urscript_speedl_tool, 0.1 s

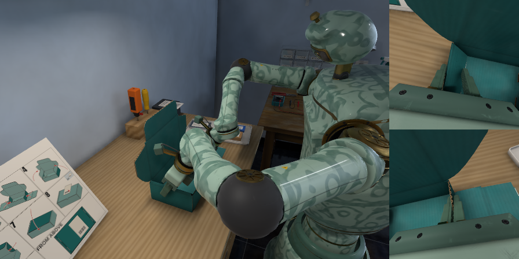R -24 538 748, -61 74 28, 42 0 91, 2. L -88 521 551, -44 88 19, 41 2 91, 35. Base. Camera 576, -1 49 87, 100 1 0

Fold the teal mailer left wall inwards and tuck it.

speedl(in_tool([0.000, 0.000, 0.000, 0.00, 0.00, 0.00]), a=5) # right
rq_move(255) # right
speedl(in_tool([-0.024, -0.008, 0.039, 0.40, 0.06, 0.22]), a=5) # left
rq_move(174) # left
set_base([0.000, 0.000, 0.00])
